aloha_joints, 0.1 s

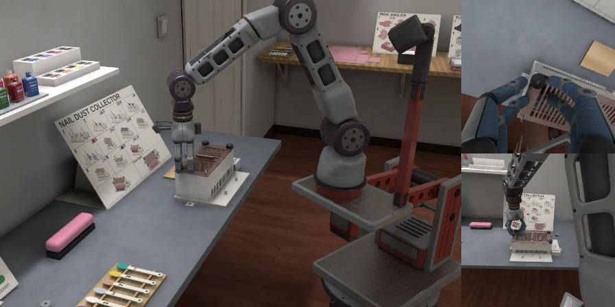R joints 24 22 105 0 55 100, 790 -209 896, -1 0 -100, -56 -83 0, 32, tips 19 -24 147, 18 24 147, -18 24 146, -18 -24 147. Torso joints 276. Base. Camera 1489 954 1530, -55 -73 -40, -80 60 0
[0.416, 0.375, 1.825, -0.001, 0.951, 1.747, 0.25, 0.019, -0.024, 0.147, 0.018, 0.024, 0.147, -0.018, 0.024, 0.146, -0.018, -0.024, 0.147, 0.276, 0.000, 0.000, 0.000]

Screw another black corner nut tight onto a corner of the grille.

[0.418, 0.364, 1.815, -0.001, 0.972, 1.737, 0.26, 0.019, -0.024, 0.147, 0.018, 0.024, 0.147, -0.018, 0.023, 0.146, -0.018, -0.024, 0.147, 0.276, 0.000, 0.000, 0.000]
